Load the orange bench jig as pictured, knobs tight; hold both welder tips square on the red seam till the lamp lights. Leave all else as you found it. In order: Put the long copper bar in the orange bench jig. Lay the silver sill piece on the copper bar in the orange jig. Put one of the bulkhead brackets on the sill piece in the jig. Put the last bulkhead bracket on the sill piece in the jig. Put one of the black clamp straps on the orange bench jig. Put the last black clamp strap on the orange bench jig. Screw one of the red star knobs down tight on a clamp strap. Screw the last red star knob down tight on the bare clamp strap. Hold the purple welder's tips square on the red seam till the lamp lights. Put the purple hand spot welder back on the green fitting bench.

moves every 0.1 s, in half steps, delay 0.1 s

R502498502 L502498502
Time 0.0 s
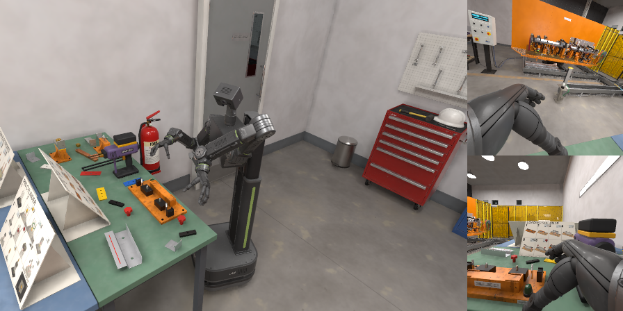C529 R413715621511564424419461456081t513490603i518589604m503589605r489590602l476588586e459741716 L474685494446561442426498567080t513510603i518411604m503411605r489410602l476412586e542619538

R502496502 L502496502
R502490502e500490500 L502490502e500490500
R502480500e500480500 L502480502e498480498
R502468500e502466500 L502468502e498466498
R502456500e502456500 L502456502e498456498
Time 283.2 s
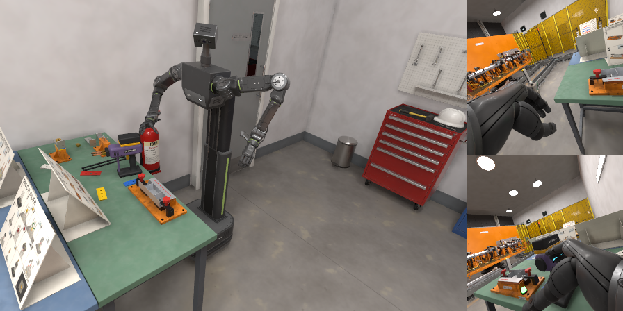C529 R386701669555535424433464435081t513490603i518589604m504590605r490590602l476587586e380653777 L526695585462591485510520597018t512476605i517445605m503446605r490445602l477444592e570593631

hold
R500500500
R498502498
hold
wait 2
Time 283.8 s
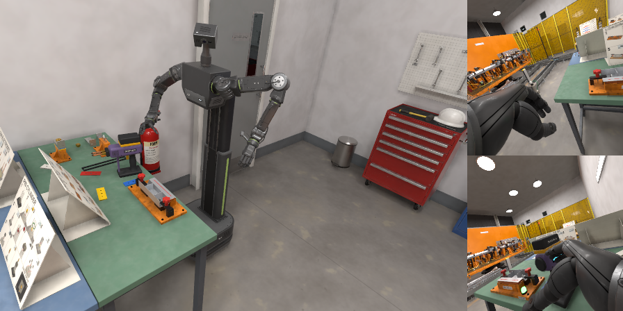C529 R386701669555535424433465435081t513490603i518589604m504590605r490590602l476587586e380654777 L526695585462591485510520597018t512476605i517445605m503446605r490445602l477444592e570593631

hold
hold
hold
hold
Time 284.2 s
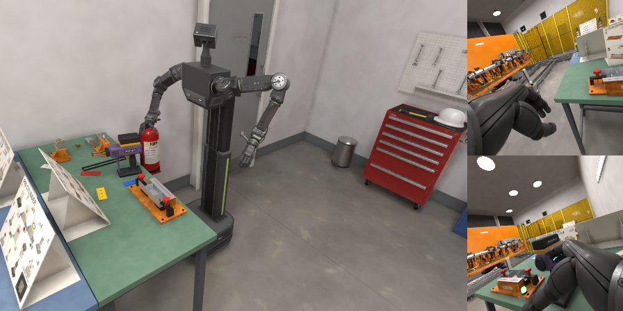C529 R386701669555535424433464435081t513490603i518589604m504590605r490590602l476587586e380654777 L526695585462591485510520597018t512476605i517445605m503446605r490445602l477444592e570593631

hold
hold
hold
hold
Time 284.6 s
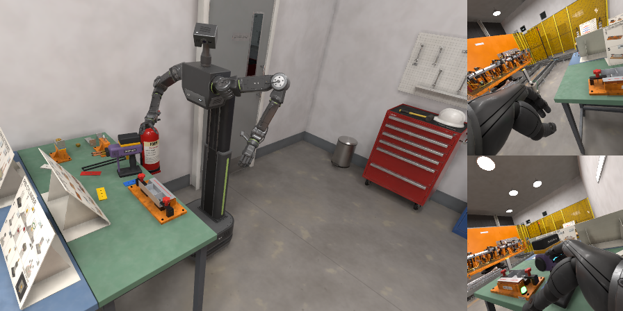C529 R386701669555535424433464435081t513490603i518589604m504590605r490590602l476587586e380654777 L526695585462591485510520597018t512476605i517445605m503446605r490445602l477444592e570593631

done
